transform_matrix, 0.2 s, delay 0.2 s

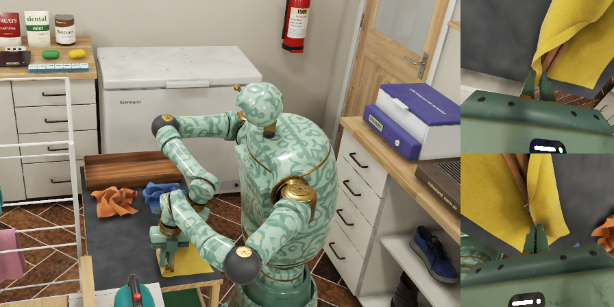R 402 38 33, 30 -15 -94, 85 -41 34, 2. L 476 188 47, 9 0 -100, -100 0 -9, 11. Base. Camera 712 1371 1132, -28 -82 -50, -96 28 8
right matrix: 0.435 0.848 0.302 0.402 0.900 -0.409 -0.147 0.038 -0.002 0.336 -0.942 0.033; gripper: 0.002
left matrix: -0.002 -0.996 0.092 0.476 -1.000 0.002 -0.001 0.188 0.001 -0.092 -0.996 0.047; gripper: 0.011
base: 0.000 0.000 0.000

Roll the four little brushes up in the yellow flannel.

right matrix: 0.367 0.894 0.257 0.411 0.930 -0.348 -0.115 0.027 -0.013 0.281 -0.960 0.052; gripper: 0.003
left matrix: -0.002 -0.997 0.083 0.478 -1.000 0.002 -0.005 0.187 0.004 -0.083 -0.997 0.048; gripper: 0.007
